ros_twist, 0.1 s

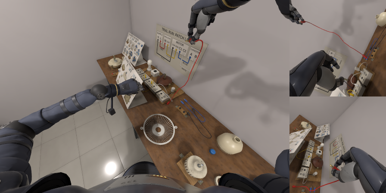R 508 -171 587, 27 -11 -96, 95 19 25, 0, tips 19 37 124, 18 58 127, 7 45 63, -10 43 56, -22 42 51. L 521 31 297, 54 -42 -73, -3 86 -51, 14, tips 14 -26 124, 15 -68 125, 7 -44 74, -10 -40 66, -21 -39 60. Base. Head 0 50. Camera 127 0 716, 64 0 -76, 0 -100 0

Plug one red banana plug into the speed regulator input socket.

right_twist: {linear: {x: 0.000, y: 0.000, z: 0.000}, angular: {x: 0.00, y: 0.00, z: 0.00}}
right_gripper: {position: 0.000}
right_thumb: {thumb_x: 0.000, thumb_y: 0.000, thumb_z: 0.000}
right_index: {index_x: 0.000, index_y: 0.000, index_z: 0.000}
right_middle: {middle_x: 0.000, middle_y: 0.000, middle_z: 0.000}
right_ring: {ring_x: 0.000, ring_y: 0.000, ring_z: 0.000}
right_little: {little_x: 0.000, little_y: 0.000, little_z: 0.000}
left_twist: {linear: {x: -0.022, y: -0.146, z: -0.061}, angular: {x: 0.23, y: -0.45, z: -0.78}}
left_gripper: {position: 0.014}
left_thumb: {thumb_x: 0.000, thumb_y: 0.000, thumb_z: 0.000}
left_index: {index_x: 0.000, index_y: 0.000, index_z: 0.000}
left_middle: {middle_x: 0.000, middle_y: 0.000, middle_z: 0.000}
left_ring: {ring_x: 0.000, ring_y: 0.000, ring_z: 0.000}
left_little: {little_x: 0.000, little_y: 0.000, little_z: 0.000}
cmd_vel: {linear: {x: 0.000, y: 0.000}, angular: {z: 0.00}}
head: {pan: 0.00, tilt: 0.00}
